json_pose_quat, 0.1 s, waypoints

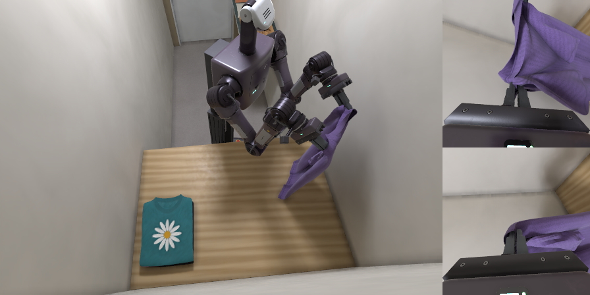R 552 -238 1391, 92 2 -40, -40 -4 -92, 2. L 535 -19 1389, 85 -37 -37, -41 -4 -91, 5. Base. Camera 504 -746 2075, -32 38 -87, 80 61 -3
{"right": {"position": [0.552, -0.238, 1.391], "rotation": [0.386, -0.606, 0.576, -0.389], "gripper": 0.002}, "left": {"position": [0.535, -0.019, 1.389], "rotation": [0.258, -0.520, 0.643, -0.499], "gripper": 0.005}, "base": [0.000, 0.000, 0.000]}

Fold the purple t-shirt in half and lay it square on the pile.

{"right": {"position": [0.554, -0.239, 1.433], "rotation": [0.404, -0.590, 0.569, -0.406], "gripper": 0.000}, "left": {"position": [0.534, -0.019, 1.431], "rotation": [0.261, -0.518, 0.642, -0.502], "gripper": 0.004}}
